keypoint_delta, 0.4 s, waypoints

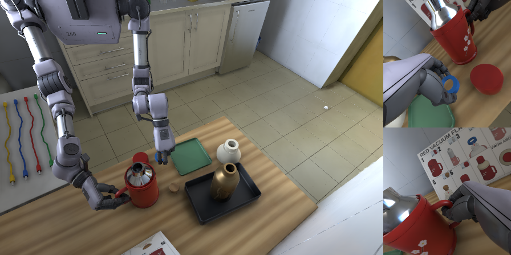R -185 688 288, 89 42 15, 16 1 -99, 0, tips 15 46 123, 21 53 126, 5 44 124, -12 43 56, -28 41 51. L -82 712 479, -2 100 -1, -28 0 96, 45, tips 15 -16 124, 23 -76 125, 5 -76 125, -11 -40 60, -27 -37 55. Base. Camera 776, 5 74 67, 100 -7 0

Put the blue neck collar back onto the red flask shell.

R500500500t503524488i499482492m500490493r500500500l500500500 L498481494504500487496501516t500488499i500506499m500505499r500499497l500499498 B500500500
